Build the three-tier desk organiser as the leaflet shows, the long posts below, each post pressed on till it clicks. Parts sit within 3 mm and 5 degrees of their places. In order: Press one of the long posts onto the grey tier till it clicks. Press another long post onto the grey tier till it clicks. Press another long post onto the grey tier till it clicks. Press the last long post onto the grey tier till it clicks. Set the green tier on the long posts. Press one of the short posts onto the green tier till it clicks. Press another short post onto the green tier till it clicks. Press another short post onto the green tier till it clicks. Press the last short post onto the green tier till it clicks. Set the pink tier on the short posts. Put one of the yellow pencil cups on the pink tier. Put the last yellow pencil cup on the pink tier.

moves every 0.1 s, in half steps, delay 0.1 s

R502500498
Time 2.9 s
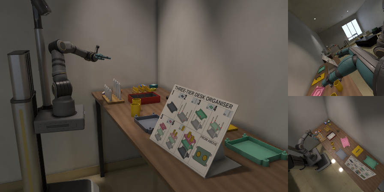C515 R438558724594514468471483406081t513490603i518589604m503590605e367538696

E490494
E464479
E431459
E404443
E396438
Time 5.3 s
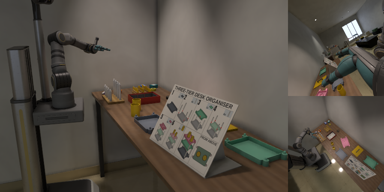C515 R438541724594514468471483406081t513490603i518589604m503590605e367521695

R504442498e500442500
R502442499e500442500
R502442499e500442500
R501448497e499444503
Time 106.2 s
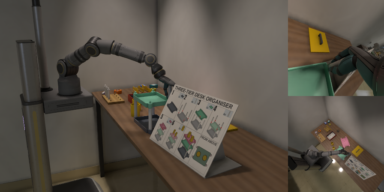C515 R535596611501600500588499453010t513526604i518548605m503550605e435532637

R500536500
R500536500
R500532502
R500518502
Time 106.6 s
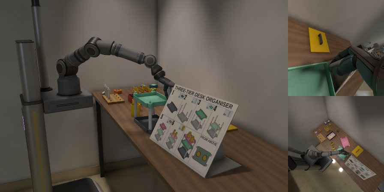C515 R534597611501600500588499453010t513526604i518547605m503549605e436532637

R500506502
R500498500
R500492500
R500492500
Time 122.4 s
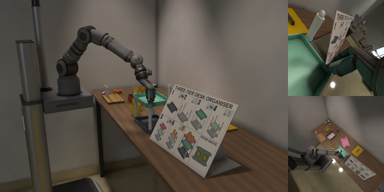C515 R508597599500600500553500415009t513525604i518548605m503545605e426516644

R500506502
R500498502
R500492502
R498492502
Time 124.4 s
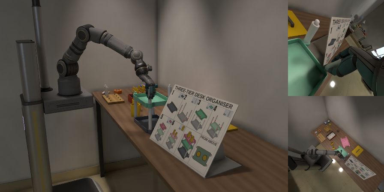C515 R508587600499600500553500415018t513521604i518553606m503550605e422513645

R503402523500498498500t500496500i500507500m501509500
R505438556499492496500t500501500m501504500
R506468591497488493500
R508494624494482489500i500499500
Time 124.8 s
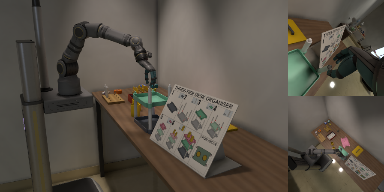C515 R508572604501600500554499416034t513516604i518562606m503561605e418509649

R508508642495478487500
R507516648495474485500
R504518650495472483500
R502520649494470480500
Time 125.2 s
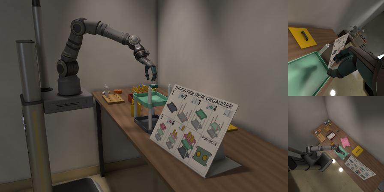C515 R510573625508600497563492423033t513516604i518562606m504562605e413504657

R498522651495466476500
R496524650495462474500
R492524649495460473500
R486526648497458473500
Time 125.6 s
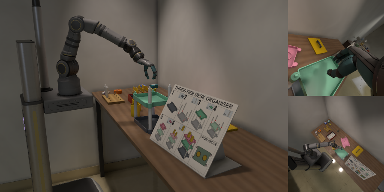C515 R510576649522598496575481436033t513516604i518562606m504562605e408501665

R482528649498458471500
R476528648499458473500
R473528645501460474500
R467528644504462478500
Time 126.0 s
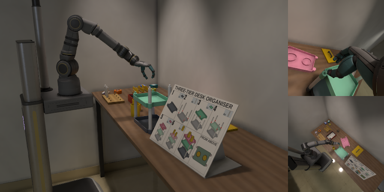C515 R508580672537593500583467455033t513516604i518562606m504562605e405500669

R461528643506464481500
R453528640507468487500
R448528636505468495500
R442528633504468503500
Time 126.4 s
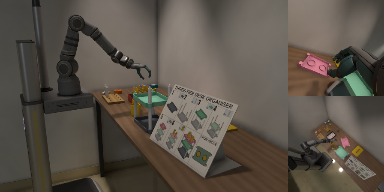C515 R502585695545589510587460470033t513516604i518562606m504562605e406501671

R437528630500468508500
R430528627497466514500
R424526623492464519500
R419526618487460522500
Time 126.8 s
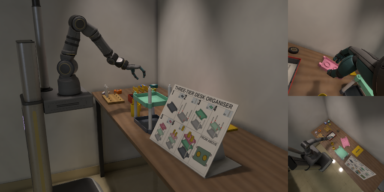C515 R491589716538591517592464486033t513516604i518562606m504562605e406501674

R414524613485458524500
R407526608485458524500
R402526603483458523500
R396526599483458523500
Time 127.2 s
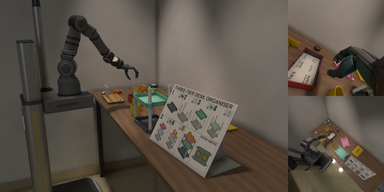C515 R477594734523596517596475509033t513516604i518562606m504562605e406501677

R393526597482458521500e513506517
R387528594482460519500
R384528589484464517500
R381530584485468515500
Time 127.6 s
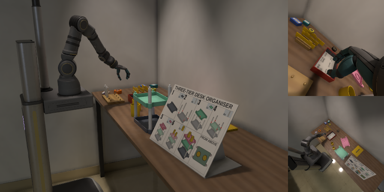C515 R459598749510599510594488533033t513516604i518562606m504562605e408502681

R381530582487472514500
R382534578488476510500
R390538572488480508500
R414540554491484506500
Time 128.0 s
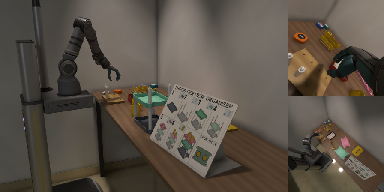C515 R440603762502600503588497547033t513516604i518562606m504562605e413506688

R442538535
R472528517498494502500
R489516506
hold
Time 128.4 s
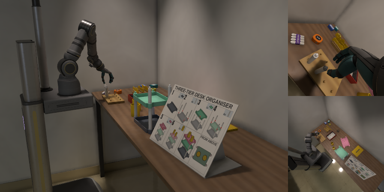C515 R430609768500600500585500552033t513516604i518562606m504562605e416510693

hold
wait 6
R503498496
hold
hold
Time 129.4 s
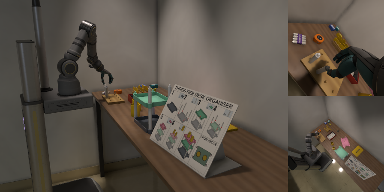C515 R430609768500600500585500552033t513516604i518562606m504562605e416510693

hold
hold
R500524500
R500548500
R500578500
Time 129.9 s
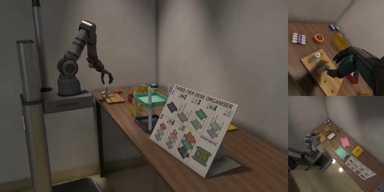C515 R430611768500600500585500552033t513516604i518562606m504562605e417511695

R502592500t499503500i500497500m500497500
R500594498t500503500m500499500
R500586498t500507499i500495499m500497499e536558542
R500570498t500501500i500498500m500499500
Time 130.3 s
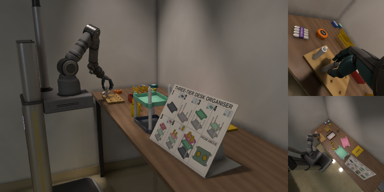C515 R430624768500600500585500552029t513519604i518559606m504560605e423519702

R500552498i500501500
Ri500502500
R500514498i500501500
hold
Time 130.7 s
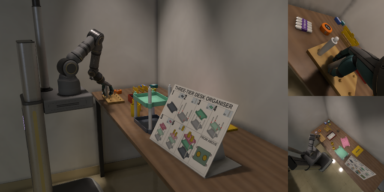C515 R430633768500600500585500552027t513520604i518559605m504559605e425524705

Rt500502500i500498500m500497500
Rt500505500i500495500m500495500
Rm500495500
Rt500504500i500495500m500495500
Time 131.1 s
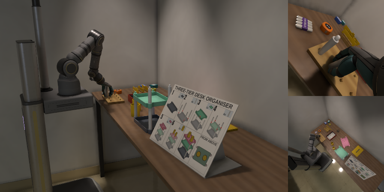C515 R430633768500600500585500552021t513522604i518556605m504556605e426524706

Rt500504500i500495500m500495500
Ri500495500m500495500
R502498500t500504500i500495500m500495500
Rt499500500i500499500m500499500
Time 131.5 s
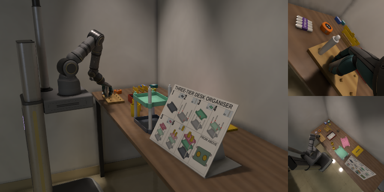C515 R430633768500600500585500552014t513525605i518552606m504551606e426524706

Rt500505499i500497499m500499499
Rt501510497i500495498m500498498
Rt501512496i500493497m500497498
hold
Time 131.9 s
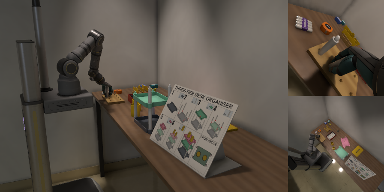C515 R430633768500600500585500552011t513526604i518550605m503550605e426524706

Rt501512497i499493498m500496499
hold
hold
hold
hold
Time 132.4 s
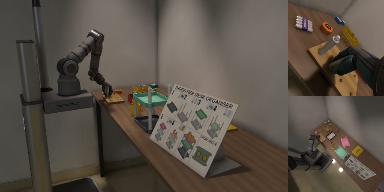C515 R430633768500600500585500552011t513526605i517550605m503550605e426524706

R502478498
R503458496
R511434494502502500500
R523422486504504499500
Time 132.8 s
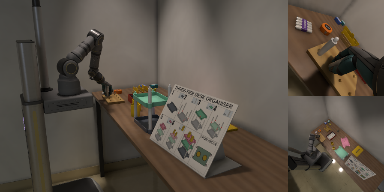C515 R431630768500600500585500552011t513527605i517551606m503550605e424521703

R555422472509508496500
R586428456512514492500
R612438441516520489500
R624446433519526487500
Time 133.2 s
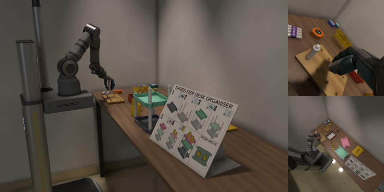C515 R439618764502600505588496548011t513527605i517551606m503550605e420512693

R625450425524530484500
R624454421524534480500e496478448
R619458418527536477500
R613462415526538475500
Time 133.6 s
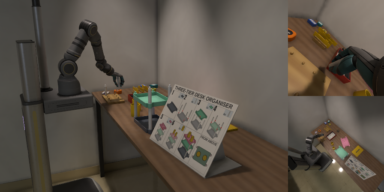C515 R459610753513598516593483532011t513527605i517551606m503550605e419508685

R608464410526538473500
R605462405522538472500
R602462398517536477500
R601460394509534484500
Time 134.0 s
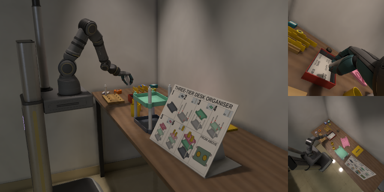C515 R477604739530592524594467509011t513527605i517551606m503550605e419507680

R598458387501532494500
R595456384495532503500
R588456379491534514500
R580458375489536524500
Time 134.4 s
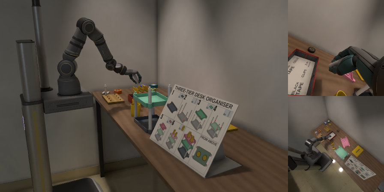C515 R492597721537591519593464492011t513527605i517551606m503550605e415504675

R571460371487536532500
R561464370489536534500
R556466366491534535500e502500472
R550470361493534535500
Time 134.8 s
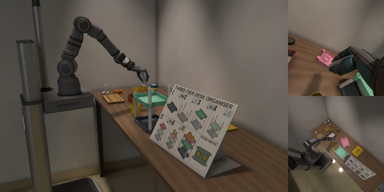C515 R503592700525597507594478475011t513527605i517551606m503550605e413503672

R547476357495532534500
R543480356496528530500
R538486361497522526500
R532494370498518520500
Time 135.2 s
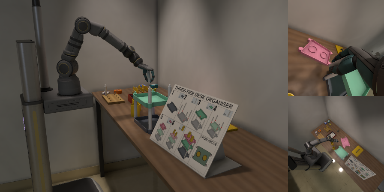C515 R510588678508600501591493460011t513527605i517551606m503550605e416504666

R524508401499512514500
R515520436498508508500
R509520467
hold
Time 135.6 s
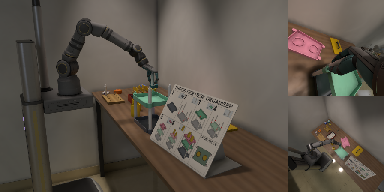C515 R514589662500600500588500453011t513527605i517551606m503550605e420507661

hold
hold
hold
hold
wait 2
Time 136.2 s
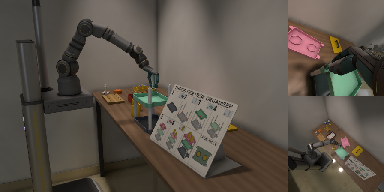C515 R514590661500600500588500453011t513527605i517551606m503550605e420507661

hold
R500500502
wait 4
R498514500502500502500
R498526500
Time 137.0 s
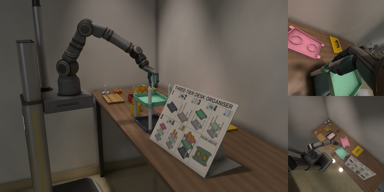C515 R514590662500600500588500453011t513527605i517551606m503550605e421507661

R498534500
R500534502
R500534502
R500534500
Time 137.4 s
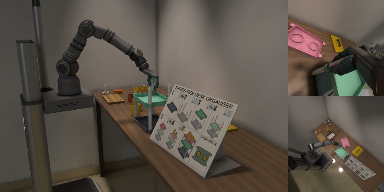C515 R513596662499600500588501453011t513527605i517551606m503550605e423508661

R500534500
R498538500
R500536500
hold
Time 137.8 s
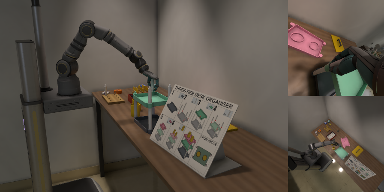C515 R514597662500600500588500453010t512526605i517550605m503549605e424509661

R498518500
R498506500
R498496500
R498492500
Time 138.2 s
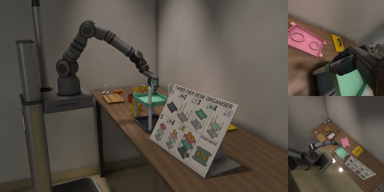C515 R514597662499600500588501453011t512526605i517550605m503549605e424509661

R498492500
hold
hold
R500496500
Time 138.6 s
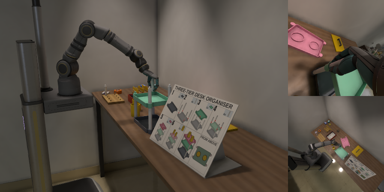C515 R513596662499600501588501453011t512527605i517550606m503549605e423509661

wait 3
R500500500t501505499i500496499m500498499
R500502500t499500500i500499500m500499500
Rt500499500i500501500m500501500
R500498502t500501500
R500474500t500500499m500501500
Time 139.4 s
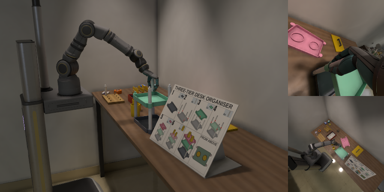C515 R513596661499600501588501453014t512525605i518552606m503550606e423509661

R500442500t500499500i500501500m500502500
R502404500t500493499i500508499m500509499
R502380502t501489499i500511499m500512499
R499382506t501492500i500508500m500509500
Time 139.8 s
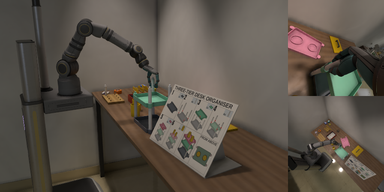C515 R514584662499600500588501453026t512520604i518558605m503558605e418506661

R497400516500498498500t501497500i500504500
R489436547501492494500
R482468580500488490500t500501500m501500500
R471496613501482484500
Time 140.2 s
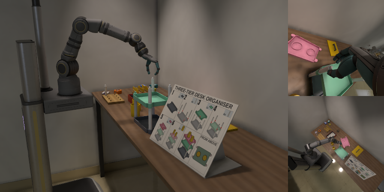C515 R512572667502600501590499455033t513517604i518562605m503562605e413503663

R466510630502480480500
R460518637503474476500
R456524638506470473500
R455526634506466471500
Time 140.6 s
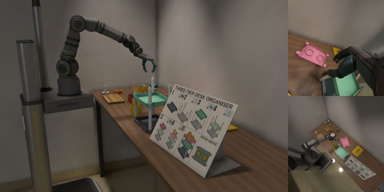C515 R507574688514599502594487467033t513517604i518562605m504562605e407501669

R453528629508466469500
R450530625509464467500
R447532620511464467500
R441536619513462468500
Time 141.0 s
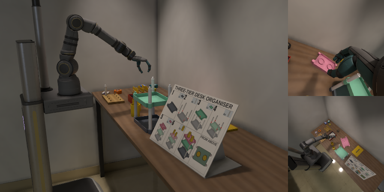C515 R500578708530595510595472484033t513517604i518562605m504562605e403500672

R435536619514462472500
R429538620515462476500
R422536621513464484500
R417536618507466493500
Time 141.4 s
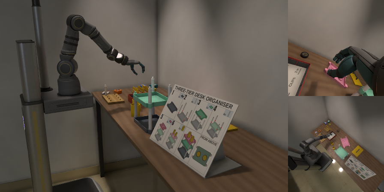C515 R489584727540589523591459500033t513517604i518562605m504562605e405500674

R414534613502468502500
R411534607494468509500
R408532604489466516500
R407530597482464521500e514508519
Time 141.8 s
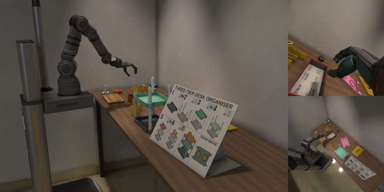C515 R475589745533590528591462517033t513517604i518562605m504562605e408502678

R406528593477462522500
R407528585475462523500
R404528583475462522500
R398530581473462521500
